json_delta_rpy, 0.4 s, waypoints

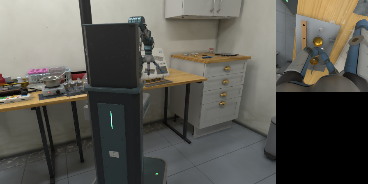R 581 -15 80, 0 0 -100, 98 20 0, 0, tips 0 -9 157, 121 0 141, 0 9 157, -118 0 143. Base. Camera -870 -289 391, 92 24 -31, 24 -97 -2

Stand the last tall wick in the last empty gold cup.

{"arm": {"position": {"x": -27.7, "y": -2.0, "z": -27.6}, "rotation": {"roll": 0.0, "pitch": 0.3, "yaw": 0.0}, "thumb": {"thumb_x": 0.0, "thumb_y": 0.5, "thumb_z": 0.2}, "index": {"index_x": 0.0, "index_y": 0.0, "index_z": 0.2}, "middle": {"middle_x": 0.0, "middle_y": -2.4, "middle_z": -1.3}, "ring": {"ring_x": 0.2, "ring_y": 0.0, "ring_z": 0.2}}, "base": {"forward": 0.3, "left": 0.0, "turn_left": 0.0}}
